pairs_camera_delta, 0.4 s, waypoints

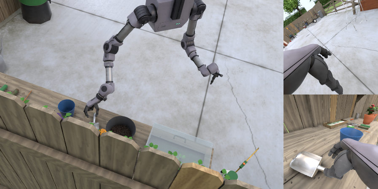R -362 152 1819, -4 95 32, -99 2 -17, 42, tips 15 18 124, 23 76 125, 5 76 125, -11 40 66, -27 38 59. L 623 -131 2152, -3 68 73, -55 60 -58, 96, tips 15 12 123, 26 -105 124, 5 -106 125, -16 -106 122, -40 -102 103. Base. Camera 1596, 12 -63 -77

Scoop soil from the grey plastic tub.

R: position x=+5 y=+1 z=+0 rotation rx=-0.2 ry=+0.8 rz=+0.9 grip=+1 thumb thumb_x=+0 thumb_y=+0 thumb_z=+0 index index_x=+0 index_y=-1 index_z=+0 middle middle_x=+0 middle_y=+0 middle_z=+0 ring ring_x=+0 ring_y=+0 ring_z=+0 little little_x=+0 little_y=+0 little_z=-1 | L: position x=+0 y=+0 z=+0 | base forward=+0 left=+0 turn_left=+0.0
